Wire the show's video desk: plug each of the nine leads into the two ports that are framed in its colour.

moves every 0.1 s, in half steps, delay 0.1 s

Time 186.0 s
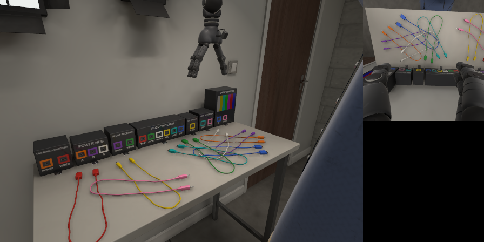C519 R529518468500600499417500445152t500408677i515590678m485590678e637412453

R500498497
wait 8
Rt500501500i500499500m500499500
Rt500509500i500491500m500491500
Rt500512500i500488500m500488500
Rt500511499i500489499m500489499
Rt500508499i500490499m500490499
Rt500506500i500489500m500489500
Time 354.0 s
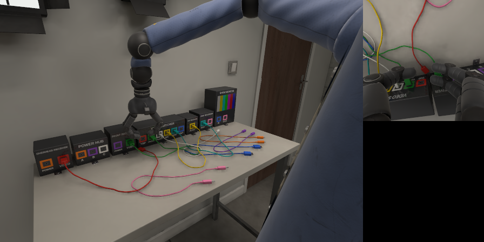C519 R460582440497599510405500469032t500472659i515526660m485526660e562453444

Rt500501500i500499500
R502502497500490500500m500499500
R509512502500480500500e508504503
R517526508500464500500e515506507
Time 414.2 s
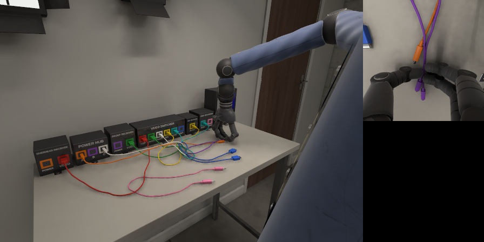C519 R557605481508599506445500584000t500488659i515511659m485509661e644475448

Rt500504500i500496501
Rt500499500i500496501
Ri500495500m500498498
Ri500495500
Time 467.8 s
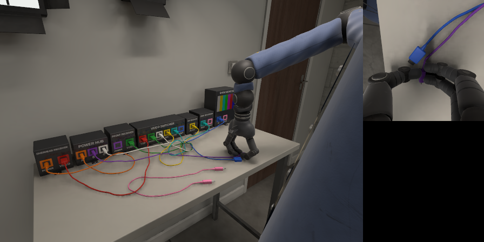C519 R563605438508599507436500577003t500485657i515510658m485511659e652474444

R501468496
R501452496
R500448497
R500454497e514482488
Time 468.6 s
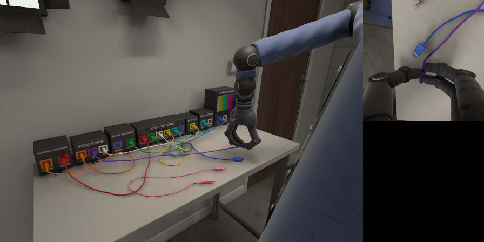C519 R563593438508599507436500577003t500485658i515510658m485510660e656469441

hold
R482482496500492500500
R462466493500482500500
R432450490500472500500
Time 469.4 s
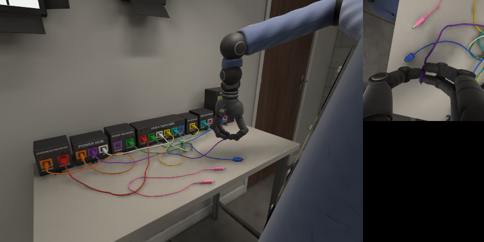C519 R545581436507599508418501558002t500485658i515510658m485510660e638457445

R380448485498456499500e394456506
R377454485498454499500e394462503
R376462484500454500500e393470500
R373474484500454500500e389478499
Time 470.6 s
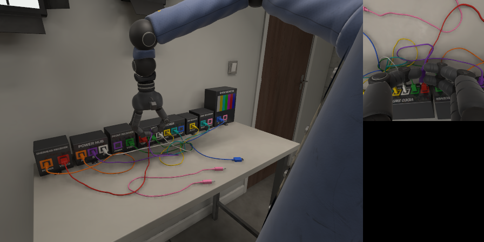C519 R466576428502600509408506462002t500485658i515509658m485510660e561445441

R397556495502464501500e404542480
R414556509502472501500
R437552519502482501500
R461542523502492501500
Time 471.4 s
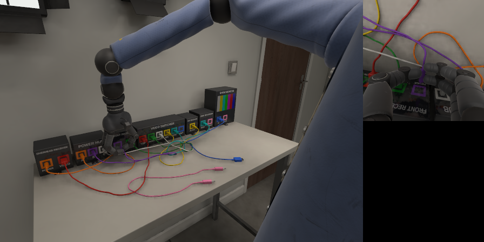C519 R438595431501600509423506436002t500485658i515509658m485510660e534458435

hold
hold
R495498506503502500500
R492496514504504498500
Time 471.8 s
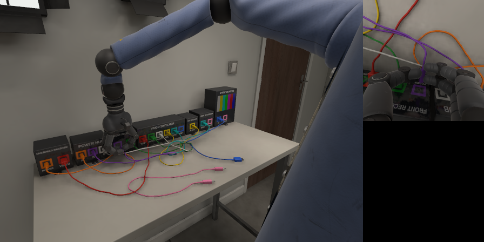C519 R438595431500600510423506436002t500485658i515509658m485510660e534458435

R488496516505504497500
R489498514505504497500
R490500513
R491502511503502500500e485504493
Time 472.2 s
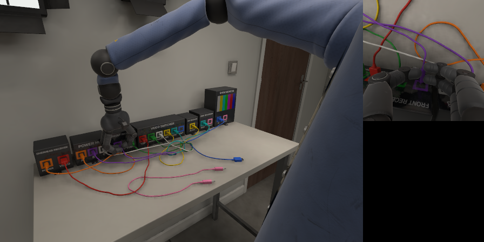C519 R435595435502599513422510439002t500485658i515509658m485510660e531459433

R494500508
R495498506
hold
hold
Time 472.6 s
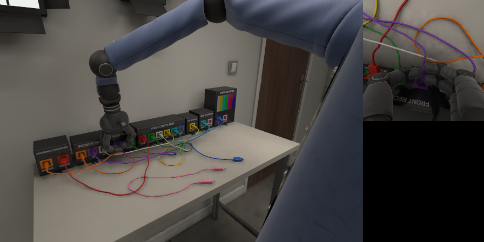C519 R434595437503599514421511439002t500485658i515509658m485511661e529459432

Rt500523484m500478487
hold
R499496502
R496496505t500524483i500483490m500477486
R493496509
R490496513
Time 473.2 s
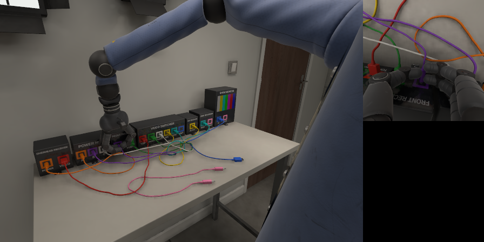C519 R434595437503599514421511439002t500486659i515510659m485511661e528459432

R489494514
R490494515
R490494515
R490498515
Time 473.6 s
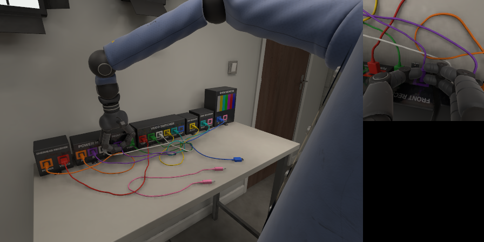C519 R433595438503599513422510439002t500486659i515510659m485511661e528459432

R490502513
R493500509
R496498505
hold
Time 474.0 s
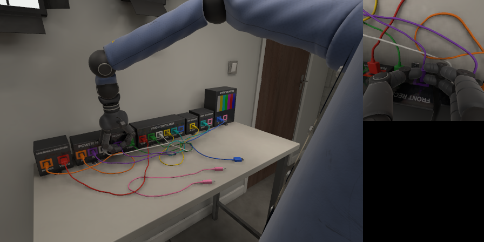C519 R433595438503599514421510439002t500486659i515509659m485511661e528460432

hold
R494496508
R490494513
R489492514
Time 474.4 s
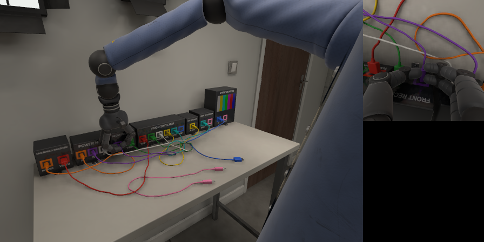C519 R433595438503599513422510439002t500486659i515509659m485511661e528459432

R488490516
R486496517
R489500517
hold
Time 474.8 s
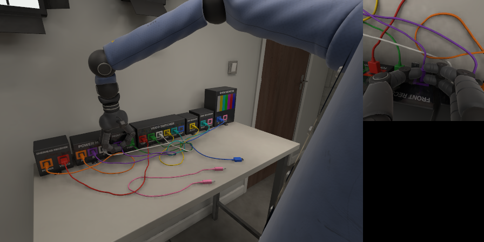C519 R433595438503599513422511439002t500485659i515509659m485511662e528460432

R489498514
R493498509
R496498505
R498498503
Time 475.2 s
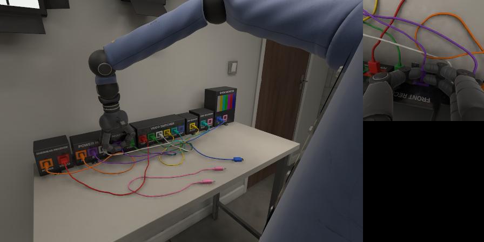C519 R433595438503599514422510439002t500486659i515509659m485511662e528460432

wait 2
Rt500522484i500485491m500479487
Rt500512491i500494496m500490492
Rt500499498i500505500m500503497
Rt500495500i500509502m500507499
Rt500494500i500510502m500507499
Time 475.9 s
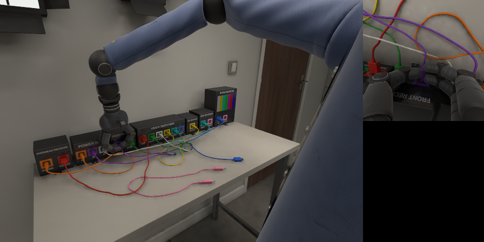C519 R433595438503599514421510439004t500485658i515510658m485512661e528460432

Rt500494501m500507500
Rt500494501i500502500m500507500
Rm500506501
R498488496t500494501i500501500m500509501
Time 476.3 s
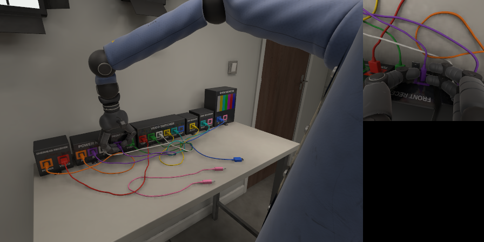C519 R433595439503599514422511439016t500480658i515520660m485517659e528459432

R503468490t500495501m500509502
R521450470500494500500t500493500i500507500m500513501e522462497
R549446447500484500500t500497500i500506500m500507501e543450503
R568460446500468500500m500501500e561456513
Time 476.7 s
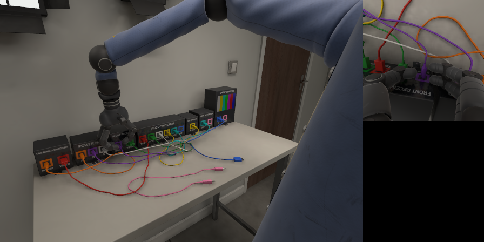C519 R435590437502599514422511438028t500473658i515522660m485527660e531455432

R573480468497448500500m500497500e571468520
R573496488497436500500
R569502496498432499500m500498500
R565502498498432499500
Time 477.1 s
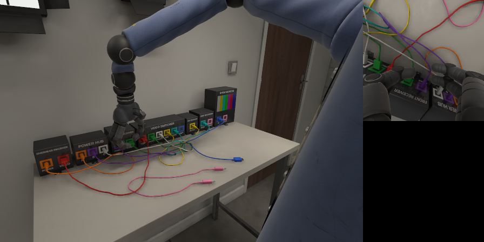C519 R449585429497599514448510415032t500472658i515526660m485527660e546446436

R565500495498430499500e576484519
R566498496497430500500e581488520
R568500497498432499500e587518532
R567502499498432499500e590528535
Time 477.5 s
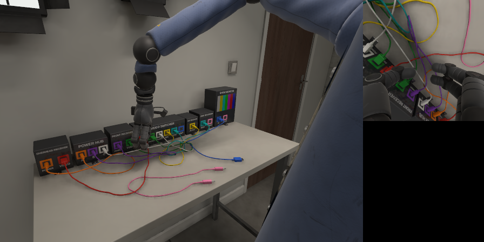C519 R463585429491599510495509401032t500472658i515526660m485527660e562442440

R565502498498432499500e589534532
R562500498498430499500e587534528
R565500498498430499500
R565500498498432499500
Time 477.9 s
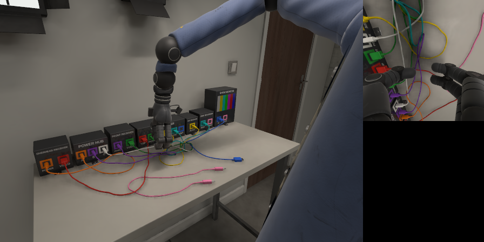C519 R477586429488599503544508411032t500472658i515526660m485526660e581448446

R565500498500432497500e572528516
R564500497500430497500e567532515
R564502499500430497500e566534513
R564500499500432497500e561532510
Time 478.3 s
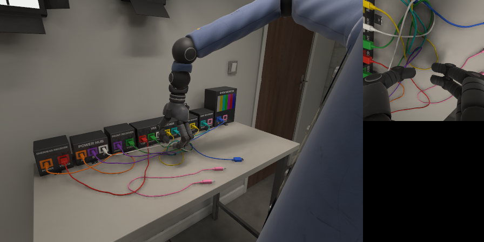C519 R491587429489599496582507443032t500472658i515526660m485526660e597452449

R565500498500432497500
R562500498501432496500e548520504
R561500497501432496500e545526505
R564500497501430496500
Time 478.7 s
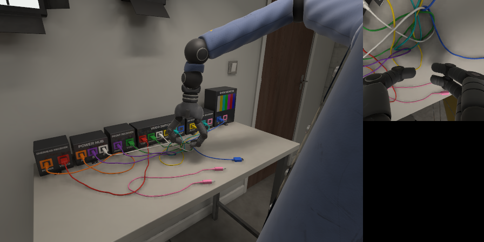C519 R505587430493599491599506489032t500472658i515526660m485526660e609456450

R565500498501430496500
R564500497501430496500
R562500495501432496500e534510499
R562500495502432497500e540524501
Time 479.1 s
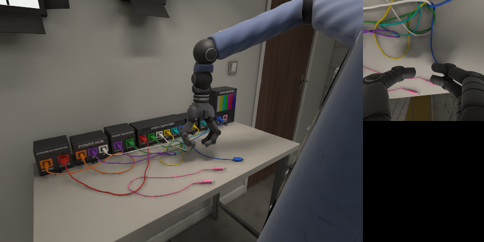C519 R519588430500600490592504540032t500472658i515526660m485526660e617457449

R564502497502432497500
R564502497502432497500
R564500497502430497500
R565502495502430497500e540496488
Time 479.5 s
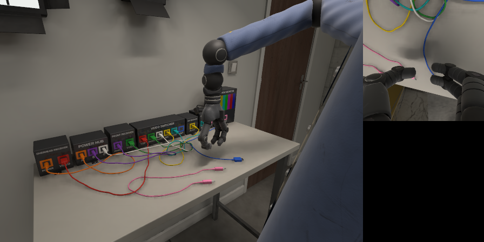C519 R533588430506600493562502579032t500472658i515526660m485526660e626459449

R565504495502432497500e543498488
R564510497502438497500e547508489
R562518498502446497500e550518491
R554522496501458498500e547522491
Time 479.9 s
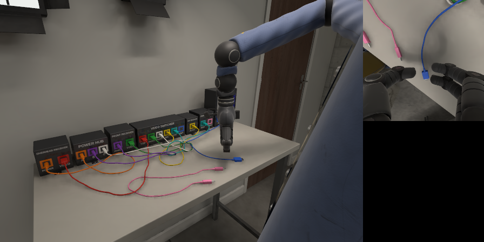C519 R547590429509600498517500599032t500472658i515526660m485526660e636459446

R541522496501470498500e539522495
R525516497501484498500e527520498
R510506497e516510500
Re506502499
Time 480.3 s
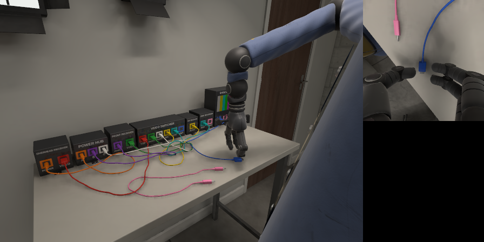C519 R556595430510600501493500600032t500472658i515526660m485526660e643463445

R498496496500500500500
hold
hold
R498512496498504496500
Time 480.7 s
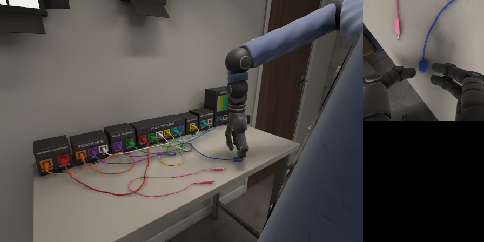C519 R556595429510600501493500600032t500472658i515526660m485526660e643463445

R498528493496506492500
R497538495496506492500
R498538496497504495500
R500530497
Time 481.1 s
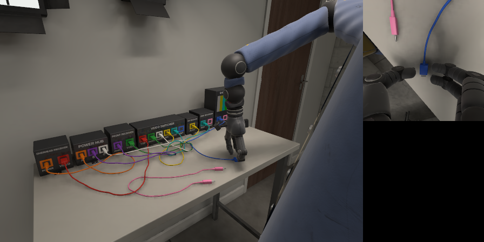C519 R556600429514599498496502600032t500472658i515526660m485526660e637465447

R502518497
R501508496
hold
Rt500505500i500498503m500495500
